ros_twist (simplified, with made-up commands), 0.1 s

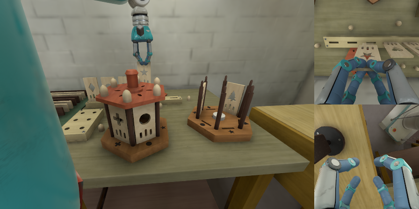R 421 -284 235, -1 -1 -100, 5 100 -1, 39, tips 0 -26 123, 26 0 123, 0 26 123, -26 0 123. L 445 529 195, 3 1 -100, -98 -18 -3, 5, tips 0 9 122, 10 0 123, 0 -9 123, -9 0 123. Base. Head 52 24. Camera 155 72 250, 56 72 -42, 78 -62 -2

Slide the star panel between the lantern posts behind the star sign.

right_twist: {linear: {x: 0.000, y: 0.000, z: 0.000}, angular: {x: 0.00, y: 0.00, z: 0.00}}
right_gripper: {position: 0.039}
right_thumb: {thumb_x: 0.000, thumb_y: 0.000, thumb_z: 0.000}
right_index: {index_x: 0.000, index_y: 0.000, index_z: 0.000}
right_middle: {middle_x: 0.000, middle_y: 0.000, middle_z: 0.000}
right_ring: {ring_x: 0.000, ring_y: 0.000, ring_z: 0.000}
left_twist: {linear: {x: 0.085, y: -0.182, z: 0.106}, angular: {x: 0.00, y: 0.00, z: 0.00}}
left_gripper: {position: 0.000}
left_thumb: {thumb_x: 0.000, thumb_y: 0.000, thumb_z: 0.000}
left_index: {index_x: 0.000, index_y: 0.000, index_z: 0.000}
left_middle: {middle_x: 0.000, middle_y: 0.000, middle_z: 0.000}
left_ring: {ring_x: 0.000, ring_y: 0.000, ring_z: 0.000}
cmd_vel: {linear: {x: 0.000, y: 0.000}, angular: {z: 0.00}}
head: {pan: 0.00, tilt: 0.00}
